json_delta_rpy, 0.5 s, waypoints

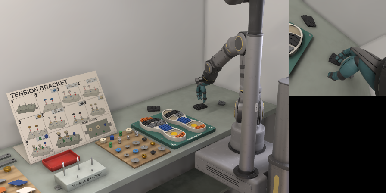R 447 -143 77, -7 4 -100, 91 -40 -8, 45, tips 13 11 104, 18 68 106, 4 68 105. Base. Camera -843 1229 844, 73 -57 -37, -63 -78 -4

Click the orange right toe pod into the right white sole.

{"arm": {"position": {"x": -71.5, "y": -127.1, "z": -6.5}, "rotation": {"roll": -1.5, "pitch": -2.6, "yaw": 35.1}, "grip": 0.55, "thumb": {"thumb_x": 0.2, "thumb_y": -0.1, "thumb_z": 0.0}, "index": {"index_x": 0.0, "index_y": -0.5, "index_z": 0.5}, "middle": {"middle_x": 0.0, "middle_y": 0.1, "middle_z": 0.0}}}
